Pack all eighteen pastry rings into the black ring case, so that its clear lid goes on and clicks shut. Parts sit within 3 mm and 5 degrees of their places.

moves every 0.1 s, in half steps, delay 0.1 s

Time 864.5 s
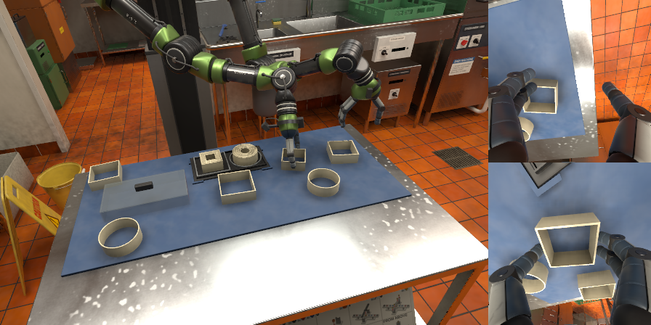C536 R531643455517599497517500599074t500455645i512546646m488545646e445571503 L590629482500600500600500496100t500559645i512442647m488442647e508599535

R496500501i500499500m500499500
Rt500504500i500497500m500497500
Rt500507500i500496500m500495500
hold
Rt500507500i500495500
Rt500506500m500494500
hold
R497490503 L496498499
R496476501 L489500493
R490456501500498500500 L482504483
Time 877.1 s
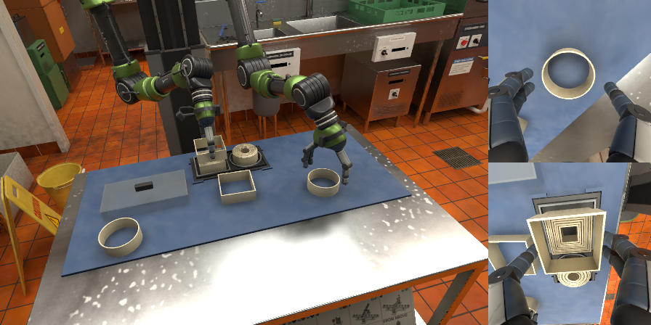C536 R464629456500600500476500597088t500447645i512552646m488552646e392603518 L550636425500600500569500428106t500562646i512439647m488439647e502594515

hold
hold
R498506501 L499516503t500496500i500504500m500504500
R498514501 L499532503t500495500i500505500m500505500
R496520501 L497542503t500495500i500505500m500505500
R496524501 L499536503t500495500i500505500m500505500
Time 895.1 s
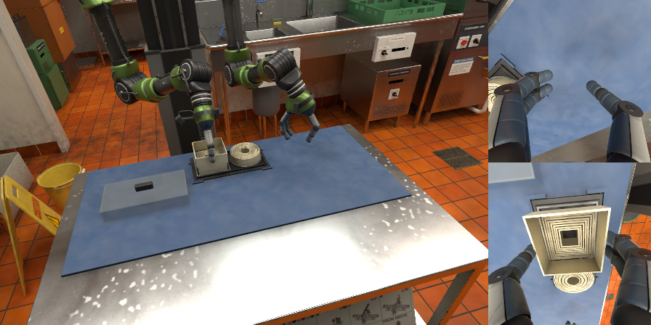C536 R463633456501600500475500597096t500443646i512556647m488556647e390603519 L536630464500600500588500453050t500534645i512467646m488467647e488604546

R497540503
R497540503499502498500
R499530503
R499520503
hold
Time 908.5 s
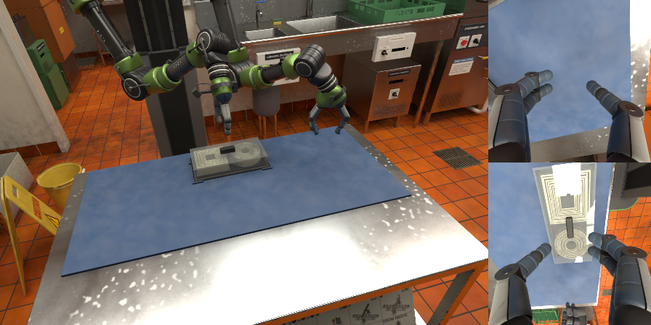C536 R478613459500600501476499597055t500464645i512535647m488535647e403595508 L560628470500600500598500481050t500534645i512467646m488467647e488601534

hold
hold
hold
hold
hold
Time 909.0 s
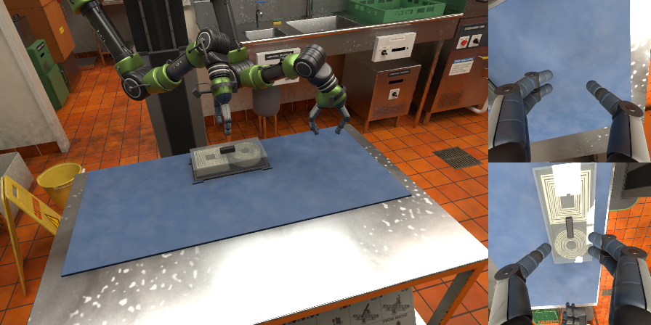C536 R478613459500600501476499597055t500464645i512535647m488535647e403595508 L560628470500600500598500481050t500534645i512467646m488467647e488601534

done
